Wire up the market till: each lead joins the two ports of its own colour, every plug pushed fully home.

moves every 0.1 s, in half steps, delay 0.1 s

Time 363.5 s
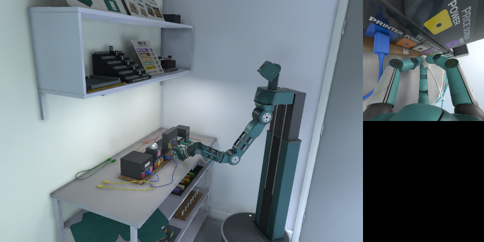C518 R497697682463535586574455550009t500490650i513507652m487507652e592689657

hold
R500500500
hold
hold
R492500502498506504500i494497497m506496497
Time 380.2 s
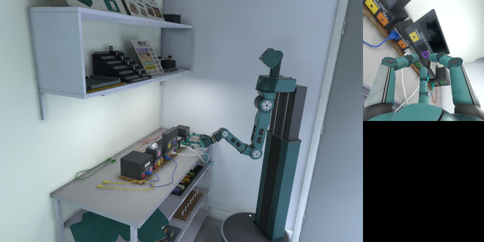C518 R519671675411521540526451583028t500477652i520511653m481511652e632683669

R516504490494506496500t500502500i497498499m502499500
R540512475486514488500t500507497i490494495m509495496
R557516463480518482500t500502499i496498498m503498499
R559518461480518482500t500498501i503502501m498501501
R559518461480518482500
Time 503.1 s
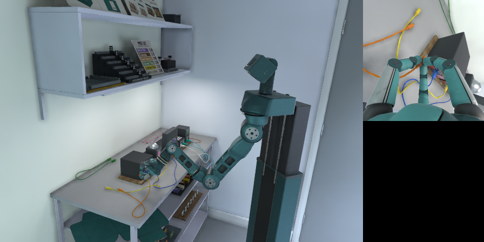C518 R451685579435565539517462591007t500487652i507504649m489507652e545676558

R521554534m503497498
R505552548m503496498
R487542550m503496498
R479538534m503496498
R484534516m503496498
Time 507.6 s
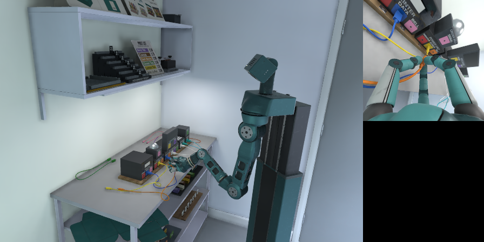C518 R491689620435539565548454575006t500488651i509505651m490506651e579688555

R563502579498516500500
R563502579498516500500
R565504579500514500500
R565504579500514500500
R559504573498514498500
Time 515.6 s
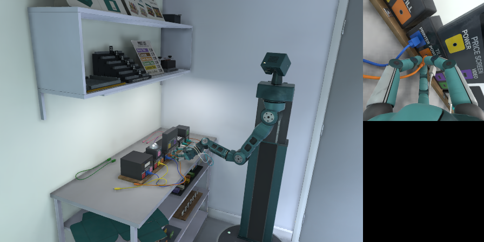C518 R492699676410531530514455588006t500488652i509505651m490506651e601680638

R494500498
R496496498
R496494502
R498494506
R498496508t500516491i482490487m520488486
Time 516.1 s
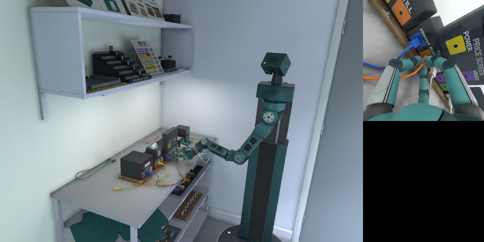C518 R491699676410532530513455589006t500488652i508505651m490506651e600679639

R496502508t500519489i479488485m523487484
R496504504t500521488i477487482m525485481
R494504502t500522487i476486481m526485480
R494502500
R496498502
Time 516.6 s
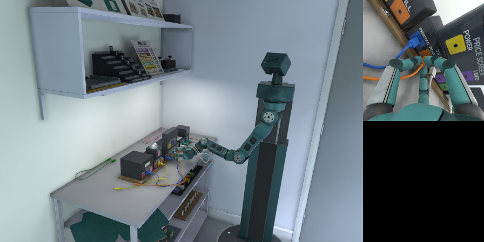C518 R491700677410531529513455588005t500488652i508505650m490506651e600679639

R496498502
hold
hold
R492500504t500522486i475486480m527484479
R490500504t500523486i474485479m528484478
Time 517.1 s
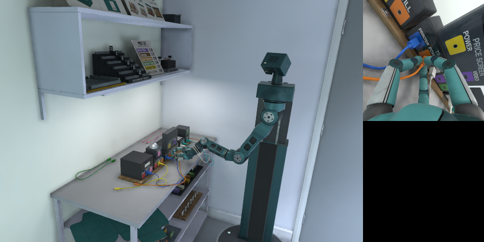C518 R491699677410532529513455589005t500488652i508505650m490506651e600679639

R490500504
hold
R492500504
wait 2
R488500506
R486498508
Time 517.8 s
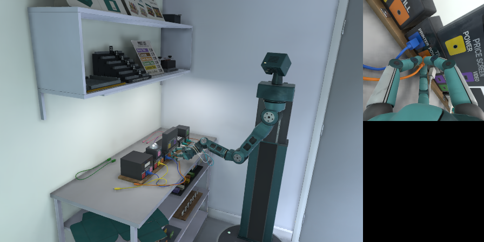C518 R490699677410532529513455589005t500488651i508505650m490506651e599678639

hold
hold
hold
R490498504
R488498506
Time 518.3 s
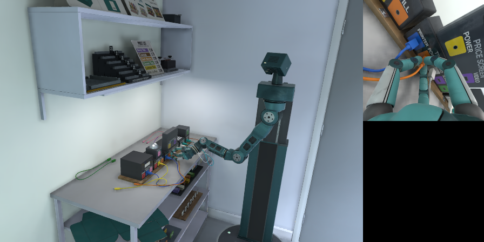C518 R490699677410532529513456589005t500488651i508505650m490506651e599678640

hold
hold
R494500504t500520487i477487482m525485481
R500500500t500509494i490494492m513493491
Rt500495499i505503500m497502499
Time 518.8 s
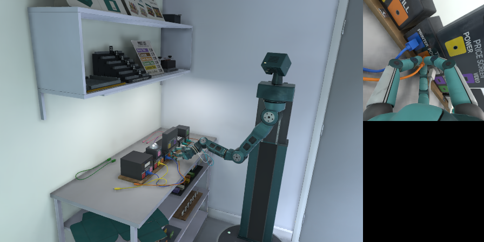C518 R490699677410531530513455589005t500488651i508505650m490506651e599678640

R502500500t500490501i511506502m491505501
R506498498t500489502i512507503m490506502
R512500494m491505503
R524500488t500498501i503502501m496502502
R538498483m500500501
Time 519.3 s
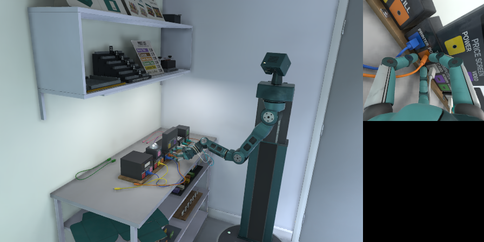C518 R492699676410531530513455588030t500477653i520512653m479512653e602680638

R554492477t500501500m501499500
R564484471m501499499
R567460469
R558444471
R534460483
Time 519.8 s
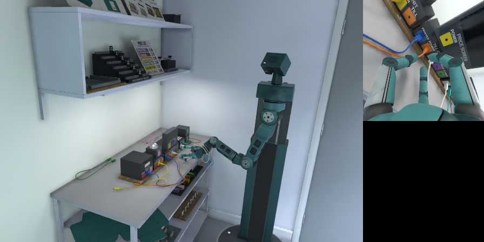C518 R507693669410531530513455588028t500477653i520511653m481511652e612685632

R510486496
hold
hold
hold
hold
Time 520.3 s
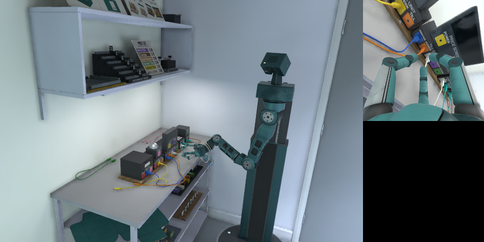C518 R510689668410531530513455588028t500477653i520511653m481511652e615685630

B504500500
B516500501
B529500502
B532500503
B523500503
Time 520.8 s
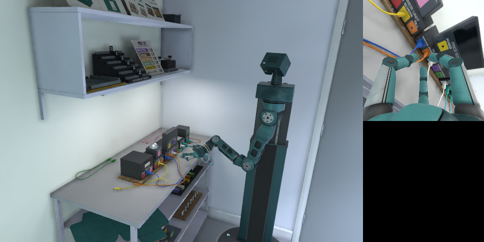C518 R507689661410531529513456589028t500477653i520511653m481511652e612685624

hold
hold
hold
hold
hold
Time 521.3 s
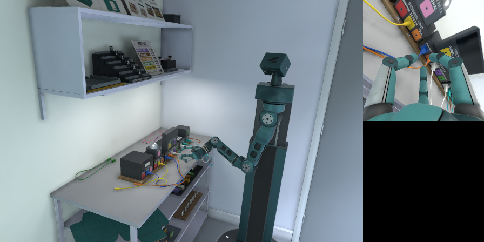C518 R505689657409531529513456589028t500477653i520511653m481511652e610685619

hold
hold
hold
hold
hold
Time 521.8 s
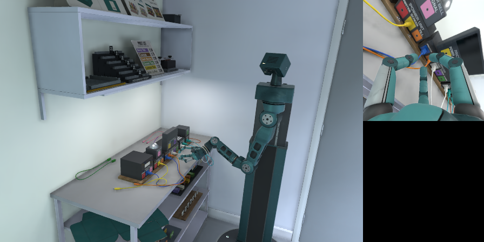C518 R505689656410531529513456589028t500477653i520511653m481511652e610685619

R477498468488506494500
R453496437474512490500
R443494427470514488500
R445496427468514487500
R445494427468514487500
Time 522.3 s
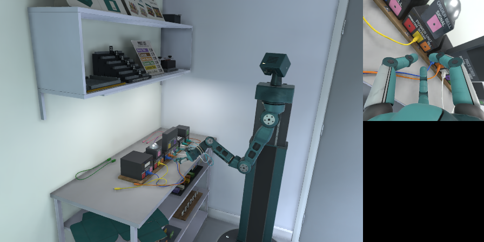C518 R495689643415543530518471594028t500477653i520511653m481511652e604684617

R447494429470514488500
R447494429470514488500
R447496429468514487500
R447496427468516487500
R447494429470516488500
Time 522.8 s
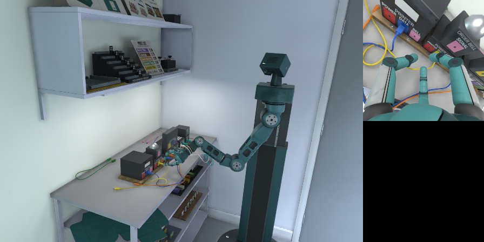C518 R481688623426562526530496595028t500477653i520511653m481511652e590679614

R449494429470514488500
R449498429470514488500
R449504431470514488500
R449510433470516490500
R451526437470516490500
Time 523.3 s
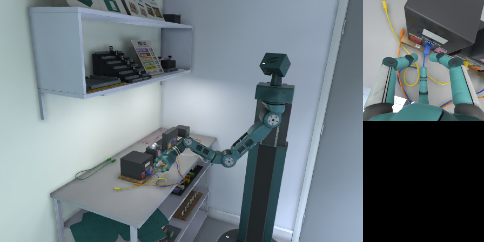C518 R466689604437576516544517588028t500477653i520511653m481511652e574669608

R455538445472514490500
R472528470482508494500
hold
R502500502
hold
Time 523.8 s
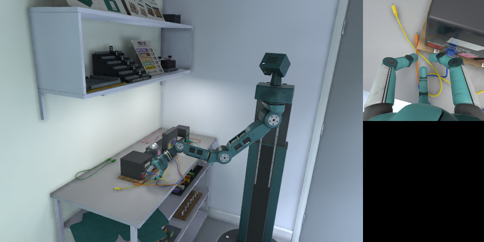C518 R459695594444582509553528580028t500477653i520511653m481511652e566662605

hold
hold
R498522500
R500542500
R502542500
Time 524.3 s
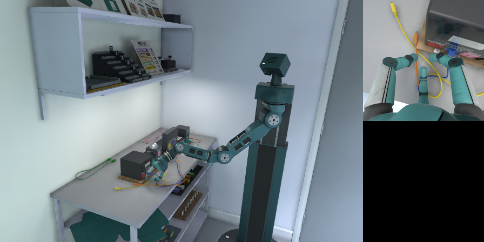C518 R459698594443582508553528580028t500477653i520511653m481511652e566662605

R500530496t500501500i499500500
R492516478
R487506458
R485500446
R487498446
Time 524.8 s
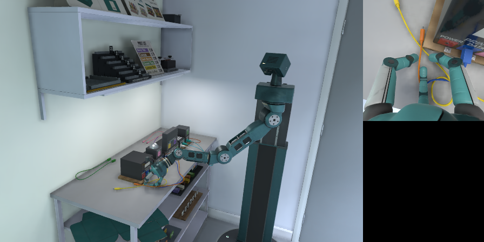C518 R457704588443582508553528580027t500478653i519511653m481511652e565661602

R491500446
R493500446
R495498446
R497500448
R499500468
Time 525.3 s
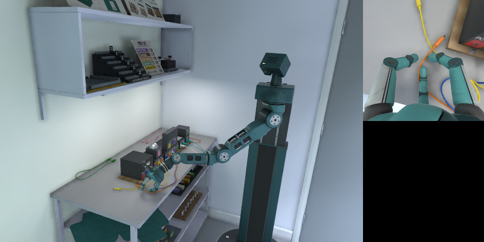C518 R455704573443582509553528580027t500478653i519511653m481511652e562656595

R500498492m500500501
R502496514
R502490526m501499500
R502474522
R502456514
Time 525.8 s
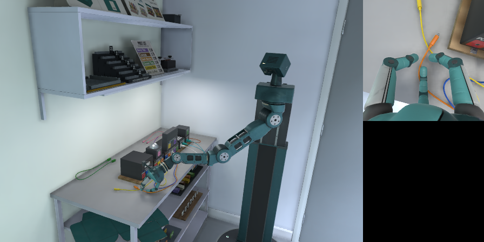C518 R455702574443582508553528580027t500478653i519511653m481511653e562656594

R502440506
R500434502
R500456500
R500484500
hold
